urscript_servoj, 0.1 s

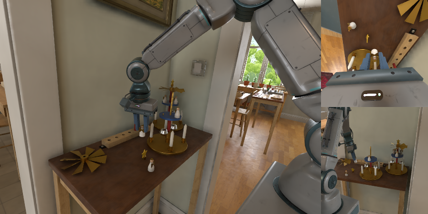R joints -7 33 21 103 -32 50 108, 552 151 119, 10 -20 -97, 88 47 0, 24. Torso joints 536. Base. Camera 103 500 369, 69 -67 -27, -67 -73 9
servoj([-0.1184, 0.5709, 0.3634, 1.7892, -0.5550, 0.8800, 1.8782])
rq_move(198)
set_torso([0.536])
set_base([0.000, 0.000, 0.0000])

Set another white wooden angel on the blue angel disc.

servoj([-0.0956, 0.6306, 0.2938, 1.6164, -0.4679, 1.0101, 2.0105])
rq_move(255)
set_torso([0.537])
